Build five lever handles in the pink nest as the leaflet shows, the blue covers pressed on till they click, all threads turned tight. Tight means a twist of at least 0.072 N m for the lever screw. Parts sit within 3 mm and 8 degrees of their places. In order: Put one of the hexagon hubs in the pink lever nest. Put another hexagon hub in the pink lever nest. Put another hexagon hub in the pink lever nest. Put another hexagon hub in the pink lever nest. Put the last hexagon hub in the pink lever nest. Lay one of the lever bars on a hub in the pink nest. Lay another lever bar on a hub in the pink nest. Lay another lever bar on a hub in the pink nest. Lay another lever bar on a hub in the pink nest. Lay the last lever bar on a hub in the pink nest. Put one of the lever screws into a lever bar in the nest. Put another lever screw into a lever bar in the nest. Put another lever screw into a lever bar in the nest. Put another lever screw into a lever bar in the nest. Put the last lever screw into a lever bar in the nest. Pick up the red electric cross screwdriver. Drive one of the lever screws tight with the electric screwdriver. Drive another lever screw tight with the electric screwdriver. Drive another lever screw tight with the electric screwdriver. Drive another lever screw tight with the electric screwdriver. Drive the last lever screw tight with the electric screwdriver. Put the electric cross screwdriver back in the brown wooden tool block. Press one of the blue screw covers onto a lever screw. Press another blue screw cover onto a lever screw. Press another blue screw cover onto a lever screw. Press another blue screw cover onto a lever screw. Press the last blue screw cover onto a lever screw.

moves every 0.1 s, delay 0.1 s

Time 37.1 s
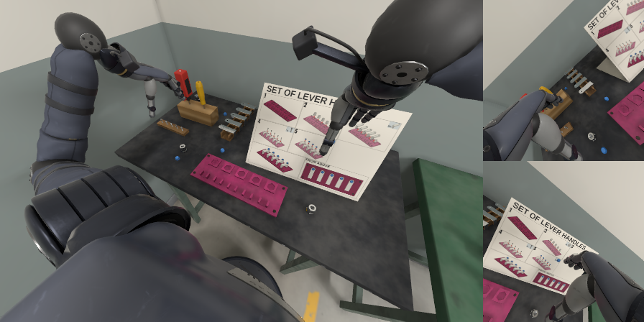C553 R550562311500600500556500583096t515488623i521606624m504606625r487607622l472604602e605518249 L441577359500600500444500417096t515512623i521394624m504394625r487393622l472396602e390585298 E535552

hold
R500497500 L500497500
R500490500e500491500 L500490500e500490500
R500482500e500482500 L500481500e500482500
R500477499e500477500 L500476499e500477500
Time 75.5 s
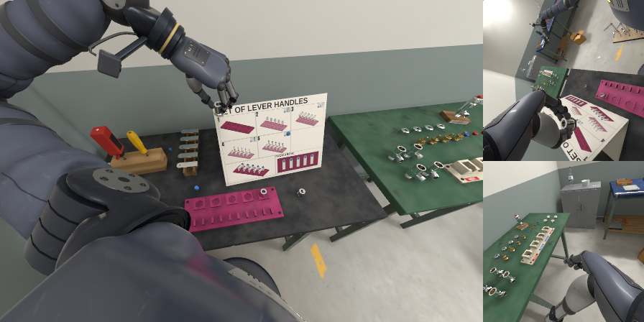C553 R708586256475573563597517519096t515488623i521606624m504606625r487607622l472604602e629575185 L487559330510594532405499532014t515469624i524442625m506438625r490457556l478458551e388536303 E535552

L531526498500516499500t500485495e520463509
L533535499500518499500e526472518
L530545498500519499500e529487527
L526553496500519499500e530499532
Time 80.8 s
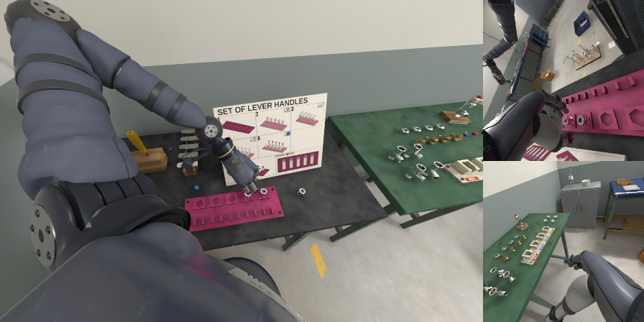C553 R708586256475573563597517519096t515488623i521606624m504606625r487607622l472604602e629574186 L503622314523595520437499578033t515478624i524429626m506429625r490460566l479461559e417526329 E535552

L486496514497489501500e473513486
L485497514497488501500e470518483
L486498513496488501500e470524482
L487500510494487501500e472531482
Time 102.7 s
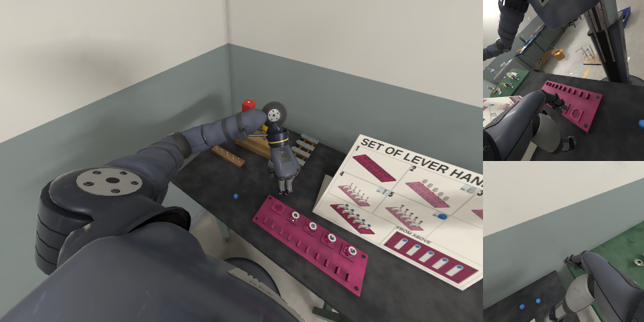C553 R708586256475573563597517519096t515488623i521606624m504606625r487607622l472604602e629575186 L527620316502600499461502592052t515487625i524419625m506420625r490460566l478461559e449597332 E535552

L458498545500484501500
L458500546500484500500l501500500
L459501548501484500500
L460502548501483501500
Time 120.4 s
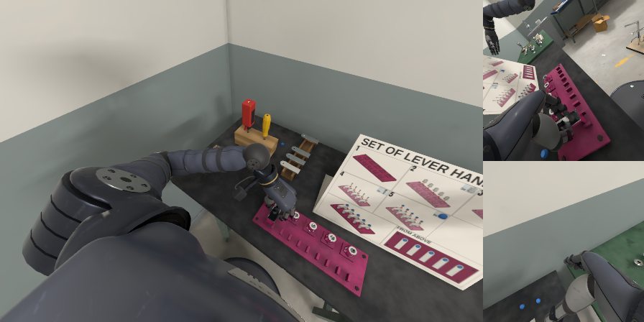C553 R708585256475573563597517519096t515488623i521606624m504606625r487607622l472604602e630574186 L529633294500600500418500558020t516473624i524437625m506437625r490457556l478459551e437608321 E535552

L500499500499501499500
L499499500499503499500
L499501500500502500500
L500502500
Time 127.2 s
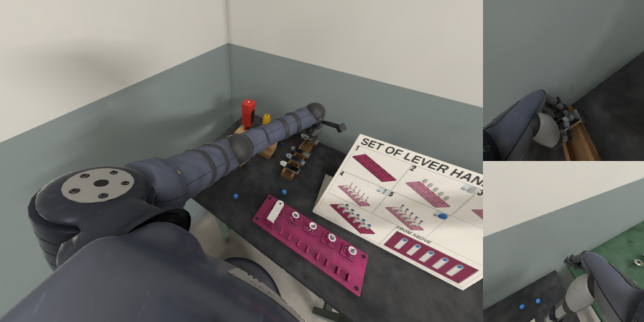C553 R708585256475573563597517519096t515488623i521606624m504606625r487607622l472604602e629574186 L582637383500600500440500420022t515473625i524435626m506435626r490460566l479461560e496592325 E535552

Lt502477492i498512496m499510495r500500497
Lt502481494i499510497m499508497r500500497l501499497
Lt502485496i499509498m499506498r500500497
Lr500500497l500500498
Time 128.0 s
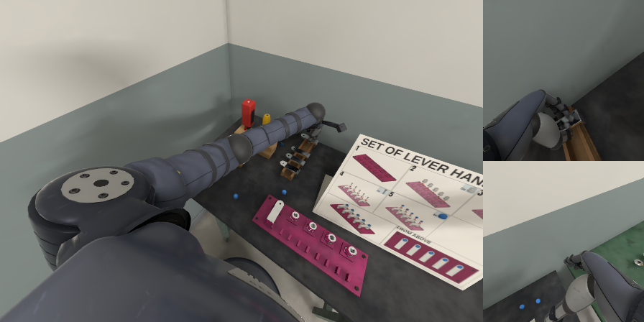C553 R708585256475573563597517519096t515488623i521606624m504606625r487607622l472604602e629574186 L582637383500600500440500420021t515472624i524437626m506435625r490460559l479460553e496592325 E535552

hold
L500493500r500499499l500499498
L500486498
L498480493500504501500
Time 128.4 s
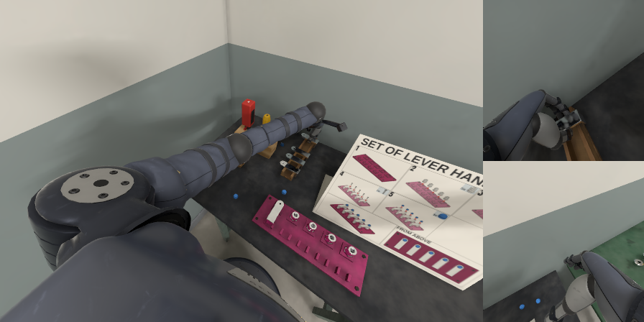C553 R708586256475573563597517519096t515488623i521606624m504606625r487607622l472604602e629574186 L582635383500600500440500420021t515472624i524437626m506435625r490459557l478459552e496592325 E535552

L495477485500510501500i498509497r499499499
L490479470499516500500t503482495i498510497m500508497
L484484456499521501500t503480494i498511496m500509497r500499499e467516506
L479488447499523502500t503478493i498512496m500510496e465517505
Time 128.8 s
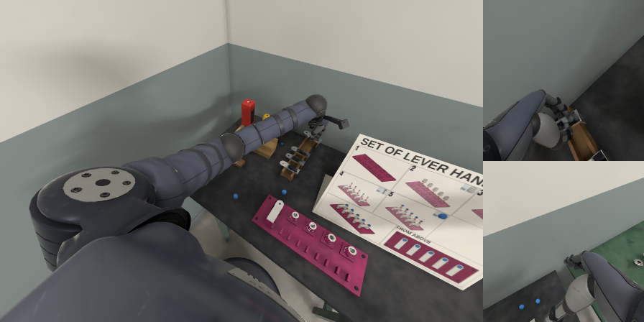C553 R708586256475573563597517519096t515488623i521606624m504606625r487607622l472604602e629574186 L579626374500600500427500432021t515472624i524437626m506436625r490458556l478458551e490594327 E535552

L477489444498524502500e467515503
L475490443498526502500m499509496e470512502
L474490443498527503500
L473492444498528503500
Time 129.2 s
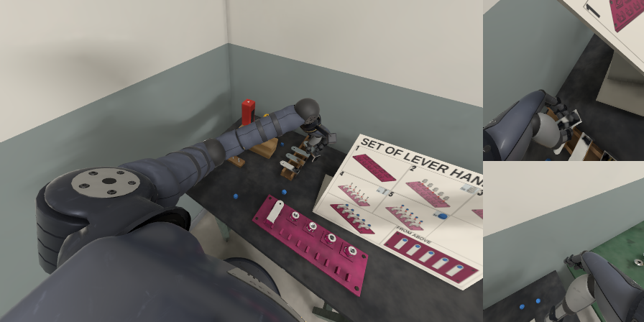C553 R708586256475573563597517519096t515488623i521606624m504606625r487607622l472604602e629574186 L569622350497600500407497463020t515472624i524437626m506436625r490457556l478458551e476600328 E535552

L472493444498529503500
L471494444498530503500
L472497443499530503500
L473500443499528503500
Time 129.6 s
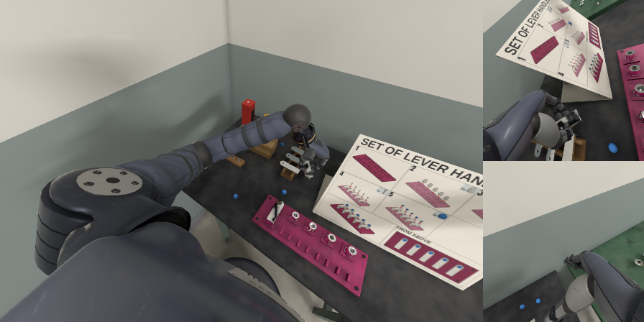C553 R708586256475573563597517519096t515488623i521606624m504606625r487607622l472604602e629574186 L557619326493600501400493505020t515472624i523437626m506436625r490457556l478458551e466603328 E535552

L474505442499527503500
L476510442500525503500
L478514444500522503500
L482517450499518502500
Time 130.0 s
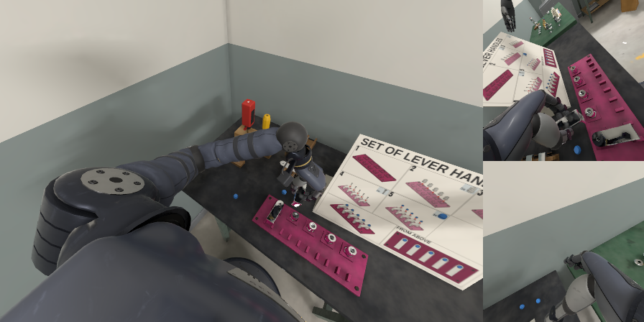C553 R708586256475573563597517519096t515488623i521606624m504606625r487607622l472604602e629574186 L547622301491599506410489541020t515472624i523437626m506436625r490457556l478458551e462606326 E535552

L487518458499514501500
L492514471500509500500
L495509483500505500500
L497505492
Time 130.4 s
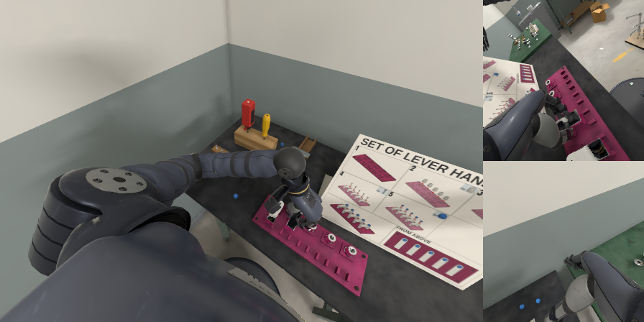C553 R708586257475573563597517519096t515488623i521606624m504606625r487607622l472604602e629575186 L542628286491599508419488557020t515472624i523437626m506436625r490457556l478458551e461611323 E535552

L499502498499501500500
hold
hold
L500501500498499501500
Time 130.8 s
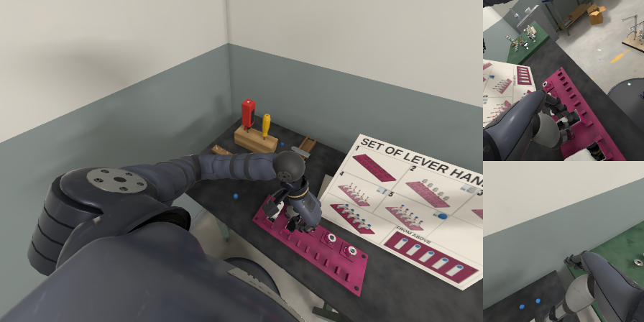C553 R708586256475573563597517519096t515488623i521606624m504606625r487607622l472604602e629574186 L541630285491599507420488558020t515472624i523437626m506436625r490457556l478458551e460611322 E535552

L500502500497498502500
L500503500497498502500
L500503500
L500503500500500500500
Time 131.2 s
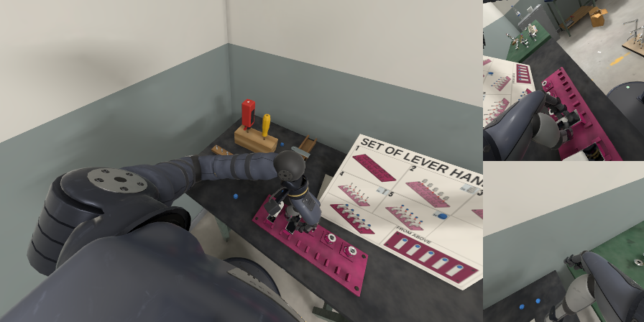C553 R708586256475573563597517519096t515488623i521606624m504606625r487607622l472604602e629574186 L541631285488599503419489557020t515472624i523437626m506436625r490457556l478458551e460612321 E535552

L500502500
L500502500499500499500
L500502500498500497500
L498502501496500494500
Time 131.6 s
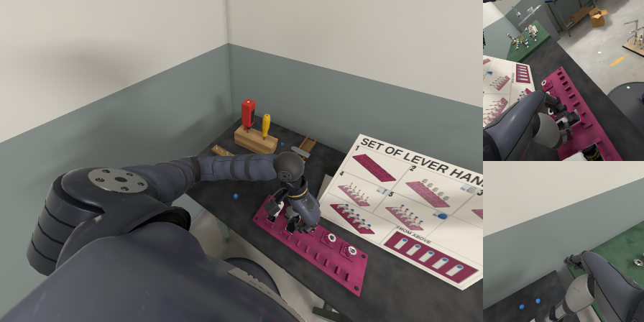C553 R708586256475573563597517519096t515488623i521606624m504606625r487607622l472604602e629574186 L542632285489599502419490557020t515472624i523437626m506436625r490457556l478458551e459612321 E535552

L495501503495500492500
L496500503496500494500
hold
hold
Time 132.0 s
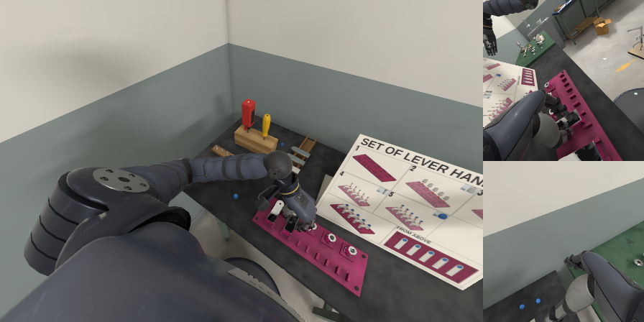C553 R708585256475573563597517519096t515488623i521606624m504606625r487607622l472604602e629574186 L541632285498600496418501558020t515472624i523437626m506436625r490457556l478458551e452614319 E535552

L500500500
hold
hold
hold
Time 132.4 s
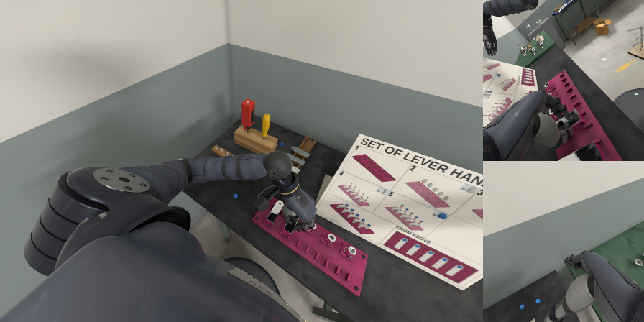C553 R708586257475573563597517519096t515488623i521606624m504606625r487607622l472604602e629574186 L541633285498600496418500558020t515472624i523437626m506436625r490457556l478458551e452614319 E535552

L499500500
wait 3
L500500499
L500502499501501500500
L500503499t501478493m500508497
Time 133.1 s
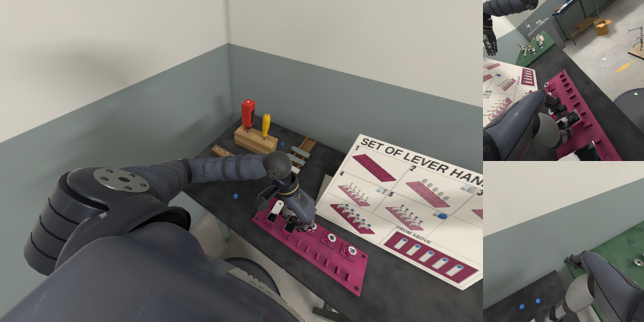C553 R708586256475573563597517519096t515488623i521606624m504606625r487607622l472604602e629575186 L541633285498600496418501558020t515472624i523437626m506436625r490457556l478458551e452614319 E535552

L500503500501501500500
L499503500
L499504500
hold
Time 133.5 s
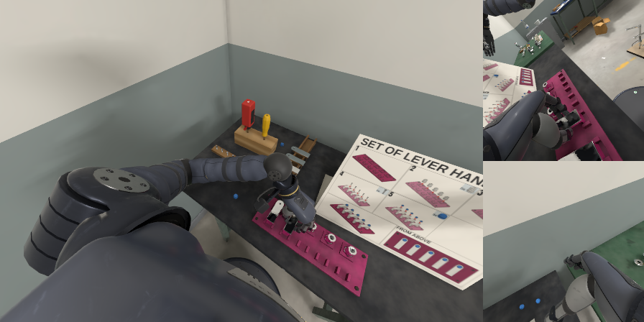C553 R708586256475573563597517519096t515488623i521606624m504606625r487607622l472604602e629574186 L541634285498600498419500559020t515472624i523437626m506436625r490457556l478458551e452614319 E535552

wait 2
Lt501489497i499506498m500504498
Lt500501500i500501500m500501500
L500498500t500502500i500499500m500499500
Lt500503500i500497500m500497500
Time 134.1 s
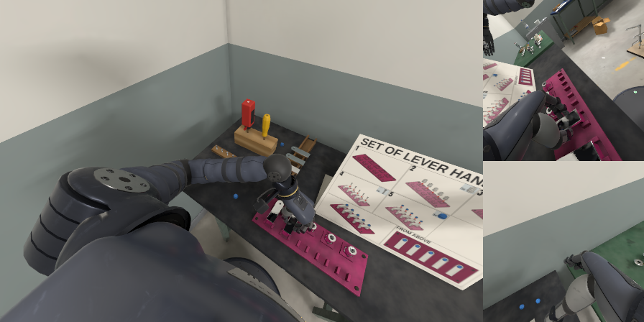C553 R708586256475573563597517519096t515488623i521606624m504606625r487607622l472604602e629575186 L541635285498600498419500559022t515473624i523436626m506435625r490457556l478458551e451614319 E535552

L500498500t500503500i500496500m500496500
L499497500t500506500i500491500m500492500r500501502l500501501
L499493500t500514500i500485500m500485500r500503503l501503503
L500488502500498500500t500512500r500502506l501502505
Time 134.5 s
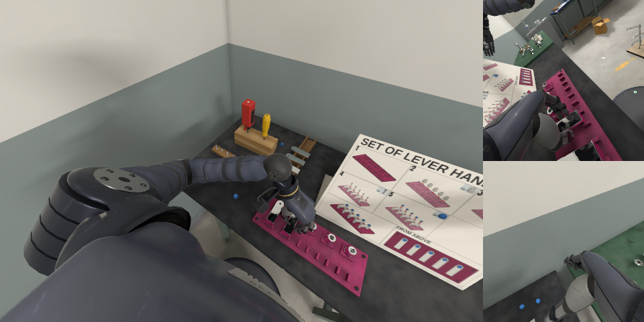C553 R708586256475573563597517519096t515488623i521606624m504606625r487607622l472604602e629574186 L541634285498600498419500559031t515477625i523431626m506431625r490458556l478458551e452614319 E535552

L503485510500492500500i500492499r500501504
L507485522500484500500r500500503l500500502
L513488539500478500500r500500502l500500503
L518491552501474500500r500500502
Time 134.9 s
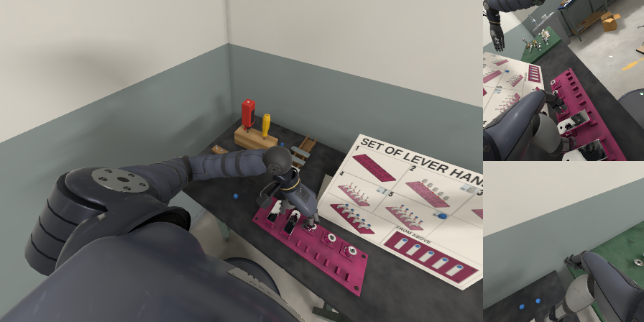C553 R708586257475573563597517519096t515488623i521606624m504606625r487607622l472604602e629575186 L542628290498600498412500548055t515489625i524418625m506418625r490460562l479461556e452612321 E535552

L520495558501472500500r500500502l500500503
L522498559501471499500r500500502
L523499558501469500500r500500502
L523500556502468500500
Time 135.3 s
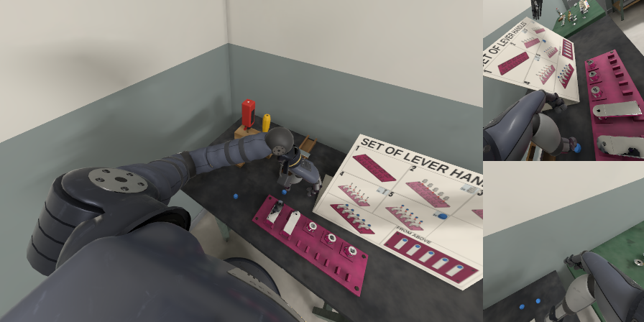C553 R708586256475573563597517519096t515488623i521606624m504606625r487607622l472604602e629574186 L550626313500600498400500510056t515489625i524418625m506418625r490460564l478461559e454610323 E535552

L522501554502467500500
L520501552502466500500
L518501552502465500500
L517503550502466500500
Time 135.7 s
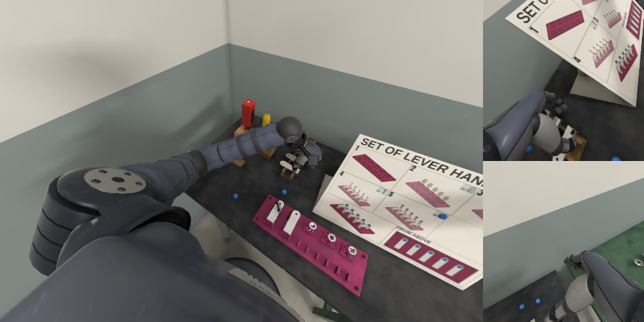C553 R708586256475573563597517519096t515488623i521606624m504606625r487607622l472604602e629574186 L559626337500600499408499462056t515489625i524418625m506418625r490460566l478461559e463609324 E535552

L514506547501470500500
L511508541501475500500
L507508530501483500500
L504507518501491500500
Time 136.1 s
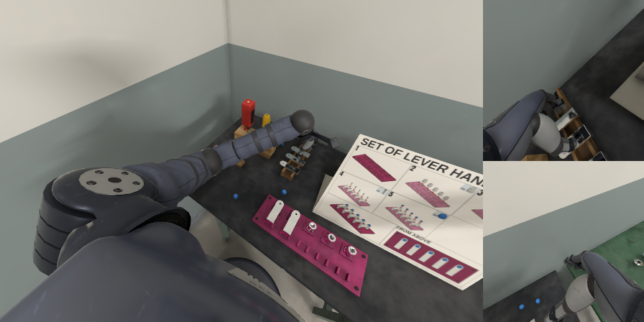C553 R708586256475573563597517519096t515488623i521606624m504606625r487607622l472604602e629575186 L565628357500600499433499425056t515489625i524418625m506418625r490460566l478461559e474607324 E535552

L502504508
hold
L499500500501500500500
hold
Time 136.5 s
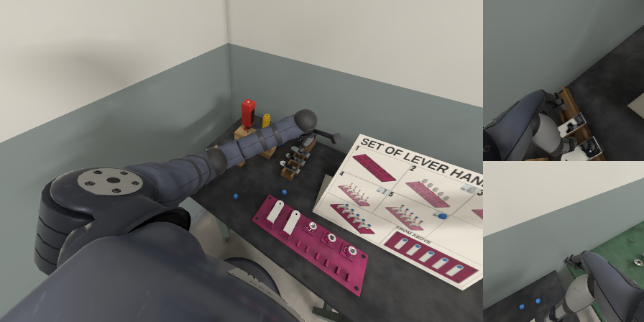C553 R708586256475573563597517519096t515488623i521606624m504606625r487607622l472604602e629574186 L567630362500600500440500420056t515489625i524418625m506418625r490460566l478461559e477606324 E535552

L500501500t500496500i500504500m500504500
L500502500t500495500i500505500m500505500
L500504499500499500500i500505500m500505500
L499508500t500496500i500505500m500505500
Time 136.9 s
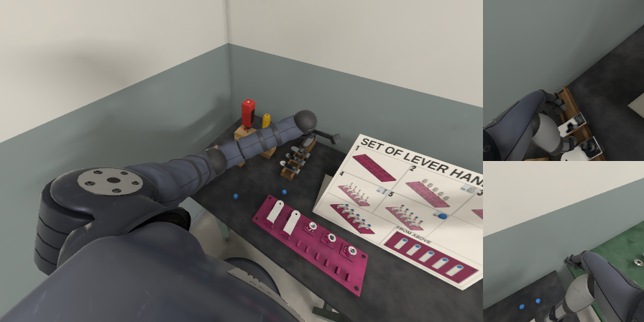C553 R708586256475573563597517519096t515488623i521606624m504606625r487607622l472604602e629574186 L567630363500600500440500420050t515486625i524421625m506421625r490460566l478461559e477606323 E535552

L499511500500499500500t500496500i500504500m500505500
L499511500t500496500i500504500m500505500
L500510500t500496500i500504500m500505500
L500509500t500495500i500504500m500505500
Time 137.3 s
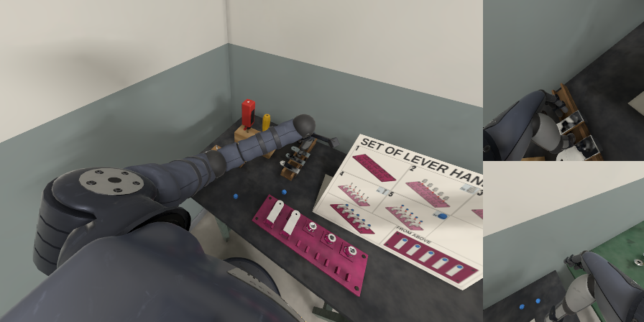C553 R708586257475573563597517519096t515488623i521606624m504606625r487607622l472604602e629574186 L566634362500600500441500419040t515482625i523426625m506427625r490460566l478461559e476608322 E535552

L500506500t500495500i500504500m500505500
Lt500495500i500504500m500505500
Lt500495500i500504500m500505500
Lt500495500i500504500m500505500
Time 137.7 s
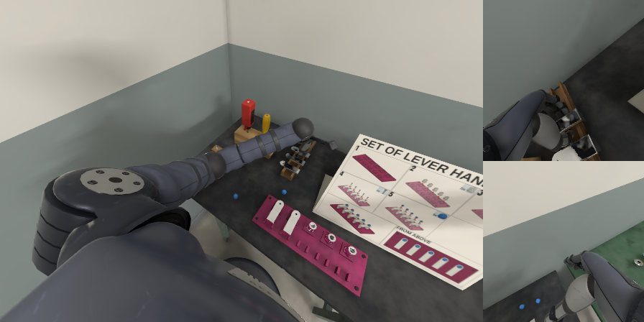C553 R708586257475573563597517519096t515488623i521606624m504606625r487607622l472604602e629575186 L566637363500600500441500419029t515476625i523431625m506433625r490460566l478461559e476609322 E535552

Lt500495500i500504500m500499500
Lt500499500i500504501m500499500
Lt500498499i500499500m500502499
Lt501490497i500503498m500506498
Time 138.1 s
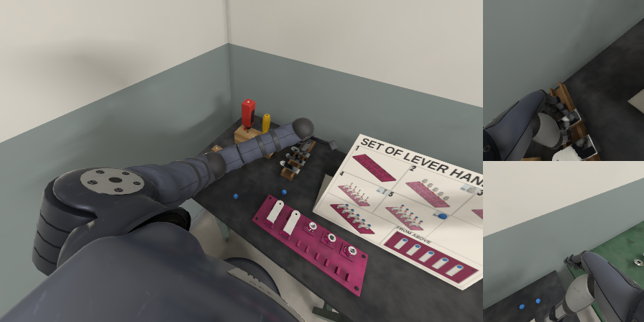C553 R708586257475573563597517519096t515488623i521606624m504606625r487607622l472604602e629575186 L566637363500600500441500419024t515473625i524435626m506434626r490460566l478461559e476609322 E535552

Lt501482495i499507497m500510497r500500497l501500497
L500500500t502477493i499511497m499511496
Lr500500497
L500499500r500500497l500500498
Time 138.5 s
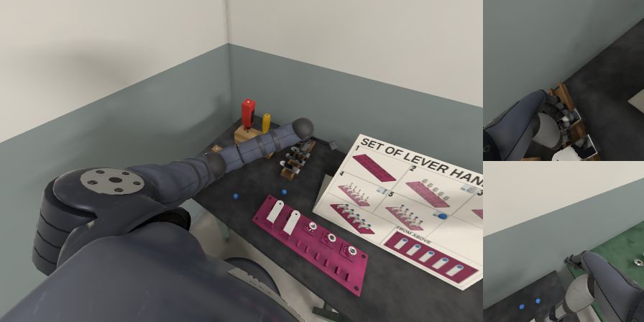C553 R708586256475573563597517519096t515488623i521606624m504606625r487607622l472604602e629574186 L566637363500600500441500419021t515472624i524435625m506436625r490460563l479461557e476609322 E535552

L500494500l500500498
L499488499r500500497l500499498
L498480496500504500500
L496476490500510500500r500499497l500499498
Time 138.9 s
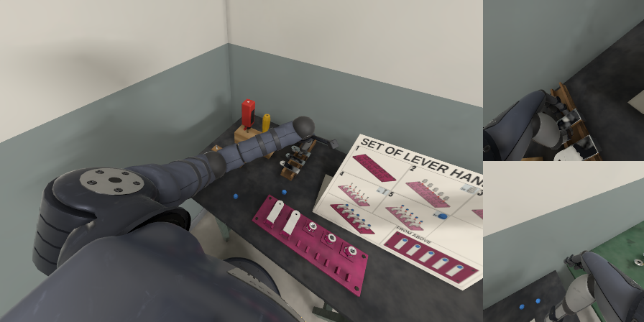C553 R708586256475573563597517519096t515488623i521606624m504606625r487607622l472604602e629574186 L566635362500600500441500419020t515471624i524435625m506436625r491460560l479460554e476608322 E535552

L491477475499519501500
L485481460499526501500
L482485450499529502500i498510497m500511496r499499499l500499498
L483487444498530502500
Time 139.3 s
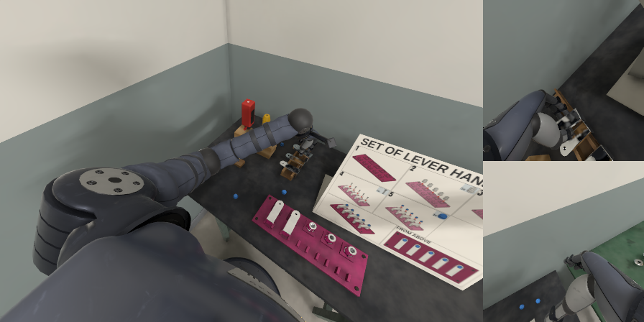C553 R708586256475573563597517519096t515488623i521606624m504606625r487607622l472604602e629574186 L563625352499600500422499437020t515471624i524435625m506436625r491459558l479459553e470607324 E535552

L485488442498530502500
L487490441498530503500r500499499
L490492440499530503500
L493495439499530503500
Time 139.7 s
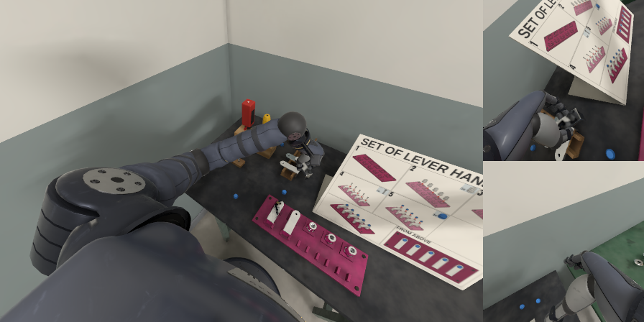C553 R708585257475573563597517519096t515488623i521606624m504606625r487607622l472604602e629574186 L556620328496600500403496476020t515471624i523435625m506436626r490458557l478458551e464608324 E535552

L496499439499530504500
L498503439499530504500
L499509439500529503500
L499515442500527502500
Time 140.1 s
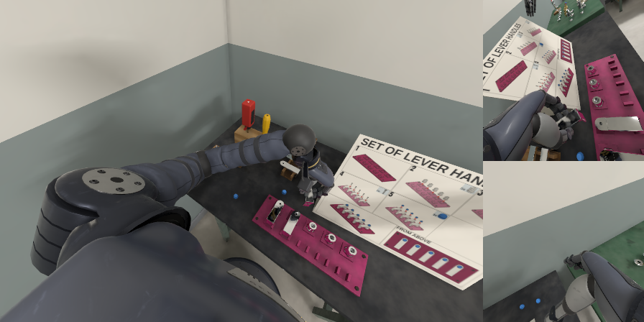C553 R708586257475573563597517519096t515488623i521606624m504606625r487607622l472604602e629575186 L554620302491600503402491520020t515471624i523435625m506436626r490458556l478458551e468609323 E535552

L499518450500523502500
L499517459500518501500
L498514472499512500500
L498509484499507500500
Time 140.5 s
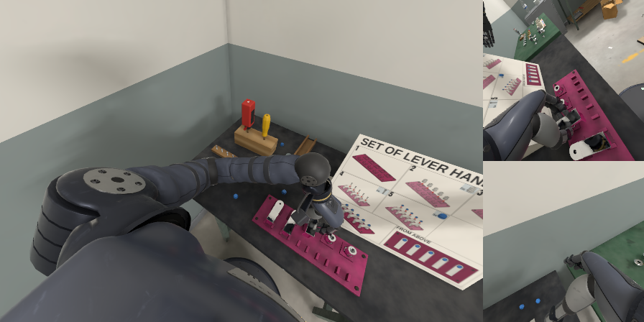C553 R708586257475573563597517519096t515488623i521606624m504606625r487607622l472604602e629575186 L554627281490599507415488552020t515471624i523435625m506436626r490458556l478458551e475612319 E535552

L499504493
L499501498500501500500
Lt501479493r500499499
L500499500
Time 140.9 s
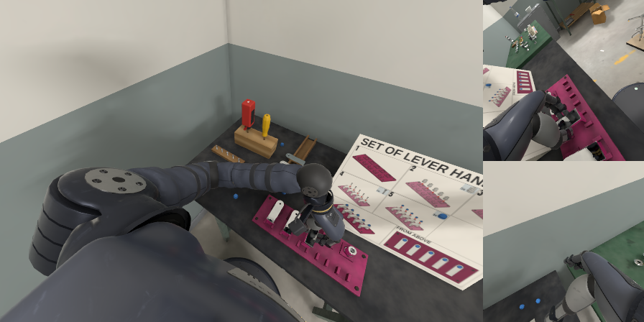C553 R708586256475573563597517519096t515488623i521606624m504606625r487607622l472604602e629574186 L553630276490599507419488558020t515471624i523435625m506436626r490458556l478458551e475614317 E535552

hold
L500501501499502500500
L500503501499503500500
L500504501
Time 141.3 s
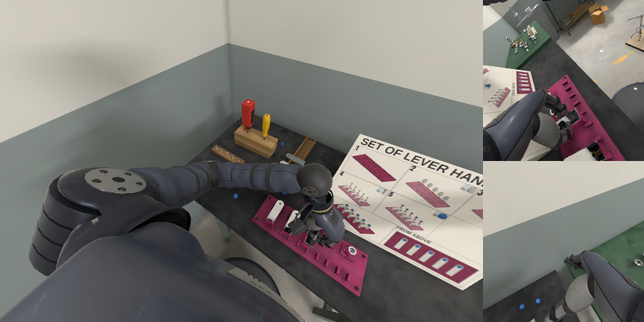C553 R708586256475573563597517519096t515488623i521606624m504606625r487607622l472604602e629574186 L554630276490599507420488559020t515471624i523435625m506436626r490457556l478458551e475613317 E535552

L500503500
L500502499
L500502499
L500502499499500498500
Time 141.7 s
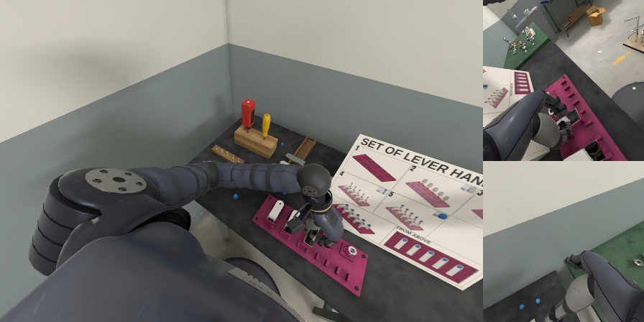C553 R708586256475573563597517519096t515488623i521606624m504606625r487607622l472604602e629574186 L554631276490599507421488560020t515471624i523435625m506436626r490457556l478458551e474614317 E535552

L500502500498500497500
L497502502496500494500
L495501504494500492500
L496500503496500494500
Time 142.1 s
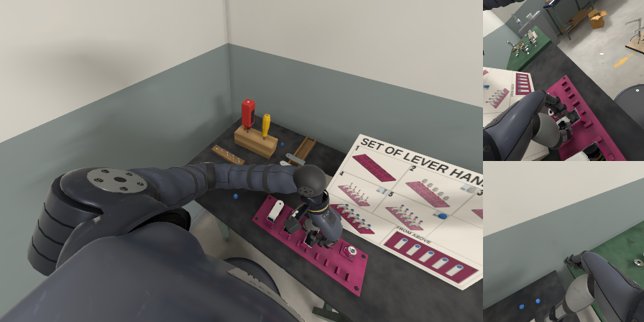C553 R708586256475573563597517519096t515488623i521606624m504606625r487607622l472604602e629574186 L554633276495600503420494560020t515471624i523435625m506436626r490457556l478458551e470615316 E535552

hold
hold
L500500500500500500500
hold
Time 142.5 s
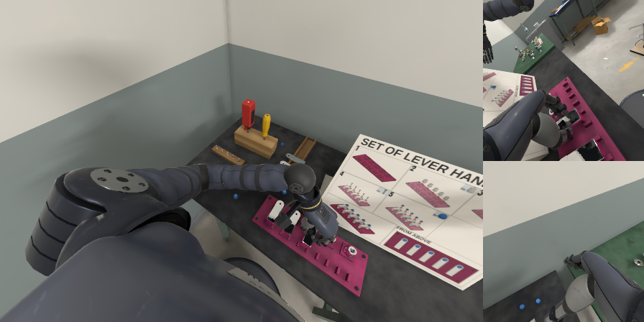C553 R708586257475573563597517519096t515488623i521606624m504606625r487607622l472604602e629574186 L553633277501600500420501560020t515471624i523435625m506436626r490457556l478458551e466616316 E535552

L499500500
L499500500500501500500
L500502500
L500503500
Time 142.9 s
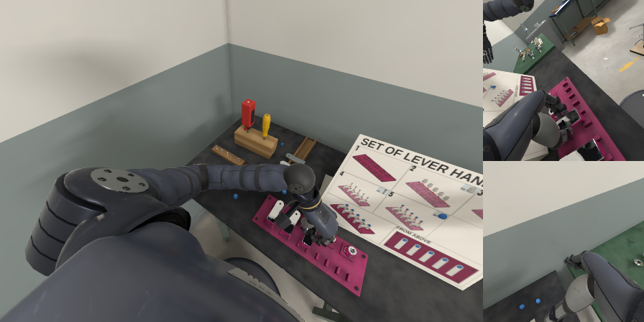C553 R708586256475573563597517519096t515488623i521606624m504606625r487607622l472604602e629574186 L553633277501600500421501561020t515471624i523435625m506436626r490457556l478458551e466616316 E535552

L499504500
L499504500
hold
hold
